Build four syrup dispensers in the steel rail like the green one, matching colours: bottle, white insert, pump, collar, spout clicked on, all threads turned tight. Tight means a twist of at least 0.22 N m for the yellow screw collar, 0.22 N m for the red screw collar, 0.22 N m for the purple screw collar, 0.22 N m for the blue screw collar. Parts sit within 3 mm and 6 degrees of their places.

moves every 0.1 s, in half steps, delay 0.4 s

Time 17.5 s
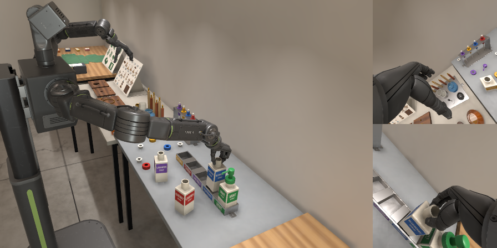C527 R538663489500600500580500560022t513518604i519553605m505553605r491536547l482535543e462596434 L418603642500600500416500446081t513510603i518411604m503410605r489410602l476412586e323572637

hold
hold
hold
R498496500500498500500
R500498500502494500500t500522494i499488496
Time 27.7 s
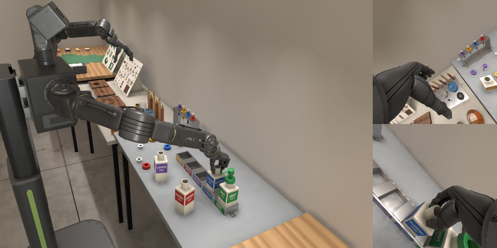C527 R539675490500600498581501559023t509515605i521550605m505552605r491536547l482535543e465599438 L418603642500600500416500446081t513510603i518411604m503410605r489410602l476412586e323571637

R495474503t502494499i500511500m500510500r500500501l500500502
R489452510500498500500t503492499i500515500m500514500r500498505l500499503
R471436534500496500500t503495500l501498505
R448438562500494500500t502500500i499508500r500499503l500499503
R430448588500492500500t501503500r500500502l500500502
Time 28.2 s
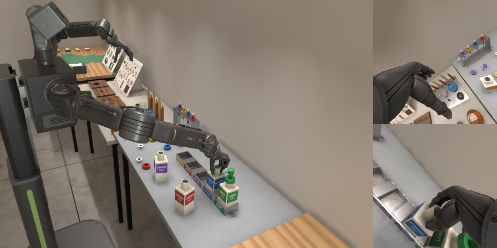C527 R538674491500600498581501559032t509511604i521555605m505557605r491536547l482535543e465598438 L418603642500600500416500446081t513510603i518411604m503410605r489410602l476412586e323571637

R423460601500492500500t501503500r500500502l500500501
R419470606500490500500l501500501
R417478608502490500500r500500502l501500501
R415482607502490500500l500500501
R415486607502492500500r500500502l500500501e526486547
